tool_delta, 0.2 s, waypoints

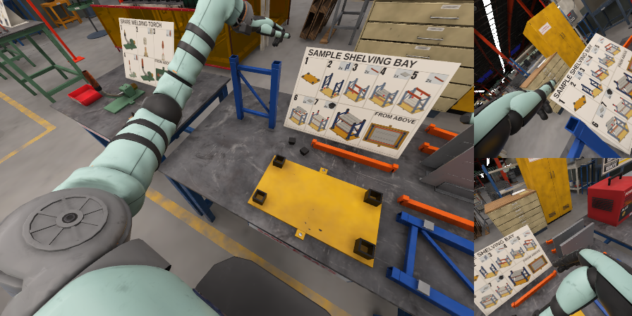R 292 170 155, -31 57 76, 93 34 13, 81, tips 13 -10 103, 18 89 104, 3 90 105. L 73 241 574, 22 97 8, -79 23 -56, 0, tips 54 -80 67, 20 -68 88, 4 -70 93. Base. Head 32 43. Camera 1294, -9 80 60, 99 11 0

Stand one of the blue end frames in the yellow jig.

R500500500 L490505501500505482500t501501500i500500500m500500500 B500500500
